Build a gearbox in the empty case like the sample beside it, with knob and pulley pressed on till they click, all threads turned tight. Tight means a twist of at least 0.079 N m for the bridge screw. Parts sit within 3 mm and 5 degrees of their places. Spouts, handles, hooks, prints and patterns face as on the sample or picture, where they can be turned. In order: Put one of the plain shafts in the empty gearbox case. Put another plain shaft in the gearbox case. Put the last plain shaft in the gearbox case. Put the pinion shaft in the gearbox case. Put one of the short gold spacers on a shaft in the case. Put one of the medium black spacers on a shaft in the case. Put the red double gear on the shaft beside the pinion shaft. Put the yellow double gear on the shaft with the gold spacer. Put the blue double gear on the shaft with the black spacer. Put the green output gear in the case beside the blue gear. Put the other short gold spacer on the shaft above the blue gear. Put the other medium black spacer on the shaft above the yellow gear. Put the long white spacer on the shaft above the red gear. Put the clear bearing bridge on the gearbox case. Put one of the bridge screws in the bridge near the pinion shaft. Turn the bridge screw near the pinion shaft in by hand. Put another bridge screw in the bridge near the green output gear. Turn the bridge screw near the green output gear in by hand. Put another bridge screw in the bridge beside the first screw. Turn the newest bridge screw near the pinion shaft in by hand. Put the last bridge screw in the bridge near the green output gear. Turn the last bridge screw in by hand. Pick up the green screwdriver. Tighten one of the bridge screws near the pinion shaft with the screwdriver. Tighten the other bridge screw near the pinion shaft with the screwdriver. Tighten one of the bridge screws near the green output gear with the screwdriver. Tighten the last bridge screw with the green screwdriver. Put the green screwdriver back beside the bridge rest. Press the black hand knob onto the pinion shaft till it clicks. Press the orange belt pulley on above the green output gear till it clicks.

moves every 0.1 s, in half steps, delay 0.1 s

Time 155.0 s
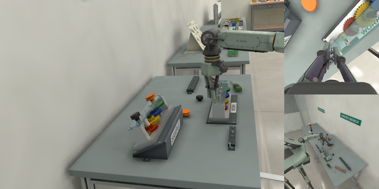C519 R564614551500600500591500542008e643564507

R500500500
R500502500
R500506500
R502510500
R502510498
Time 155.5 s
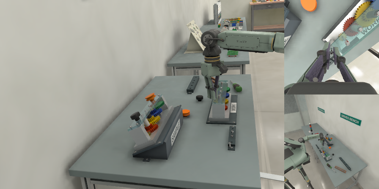C519 R564615551500600500591500542008e643564507

R500510498
R498512500
R498512500
hold
